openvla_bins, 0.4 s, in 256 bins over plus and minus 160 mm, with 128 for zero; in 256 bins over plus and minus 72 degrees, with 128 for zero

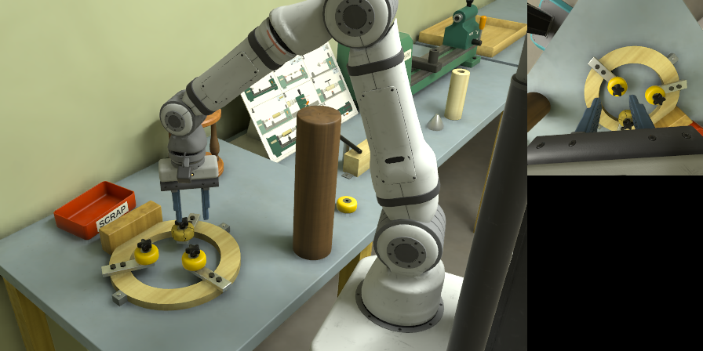R -144 77 1135, 0 86 52, -99 8 -13, 42. Base. Camera 837, 0 -85 -52

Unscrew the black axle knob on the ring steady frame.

109 120 178 127 151 141 98 128 128 128
